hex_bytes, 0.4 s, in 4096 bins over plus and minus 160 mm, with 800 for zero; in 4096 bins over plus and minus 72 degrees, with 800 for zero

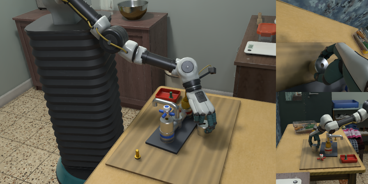R 202 637 830, -1 100 0, 40 1 -92, 41, tips 15 17 124, 24 73 126, 6 73 125, -10 43 56, -22 42 51. Base. Camera 682, -3 50 87, 100 7 0

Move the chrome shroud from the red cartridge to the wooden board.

7FE7F97EA8008008008567F771682480F88C81280188E81C800800800800800800800800800
